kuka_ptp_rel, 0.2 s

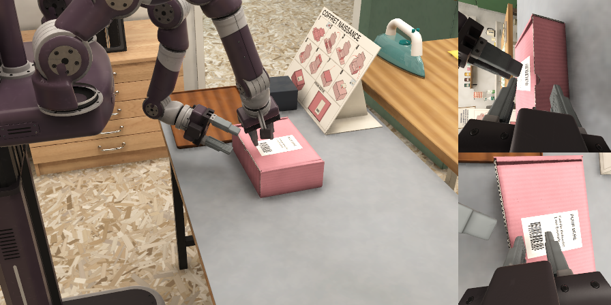R joints -7 47 29 84 -98 -21 11, 514 -55 918, 23 39 -89, 96 6 27, 33. L joints -25 60 50 88 -6 -88 -92, 441 -14 894, 80 -49 -35, -30 18 -94, 54. Torso joints 826. Base. Camera 147 -1266 1632, 19 83 -52, 97 -23 -2

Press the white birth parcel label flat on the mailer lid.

R: PTP_REL {A1 2.39, A2 -0.69, A3 -3.63, A4 2.88, A5 -5.99, A6 -0.82, A7 4.00}
R: GRIP(60.1)
L: PTP_REL {A1 3.50, A2 -6.61, A3 0.43, A4 6.57, A5 -3.00, A6 2.36, A7 1.23}
L: GRIP(60.0)
